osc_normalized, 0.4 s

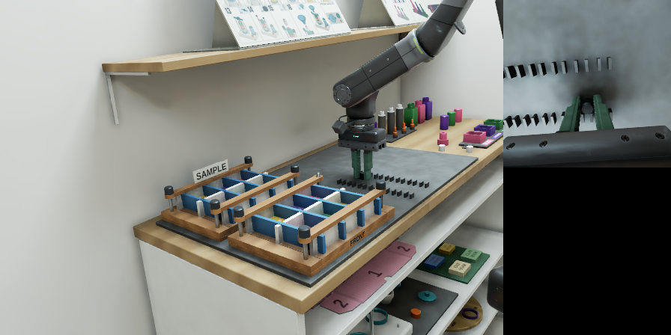R 514 169 24, 0 0 -100, 93 38 0, 19. Base. Camera -386 845 414, 88 -36 -30, -40 -91 -9

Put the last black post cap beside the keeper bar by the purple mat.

[-0.002, 0.005, 0.088, 0.000, 0.000, 0.000, 1.00, 0.000, 0.000, 0.000]
